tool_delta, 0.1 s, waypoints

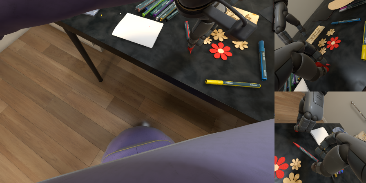R 222 191 316, -1 100 1, -100 -1 5, 21, tips 17 22 106, 26 59 106, 7 59 106. L 139 226 219, 0 100 0, -72 0 -69, 2, tips 17 -32 105, 26 -49 106, 7 -49 106. Camera 302, 0 93 36, 100 0 0

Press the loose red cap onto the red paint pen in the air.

R503511503500500500499t499499500i500500500m500500500 L497506433500500500498t501489496i500508496m500504498
